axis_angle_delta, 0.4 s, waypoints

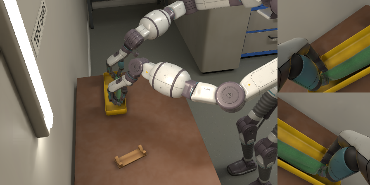R 810 -422 866, 1 0 -100, 98 -19 1, 0, tips 22 50 154, 28 69 155, 5 62 154. L 853 -210 865, 0 0 -100, -98 19 0, 0, tips 22 -48 153, 30 -68 155, 6 -61 153. Base. Camera 1069 928 1897, -21 -73 -65, -95 31 -4

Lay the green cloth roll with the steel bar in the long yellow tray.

right position: 0.0 0.0 -0.4; rotation: 0.74 0.67 -0.06 0.4; thumb: 0.2 2.6 -1.1; index: 0.0 -1.8 -0.7; middle: 0.1 -0.8 -0.4
left position: 0.0 0.0 -0.4; rotation: -0.67 0.61 -0.43 0.1; thumb: 0.2 -2.5 -1.0; index: -0.1 1.7 -0.7; middle: 0.0 0.6 -0.3
base: 0.0 -0.1 0.0
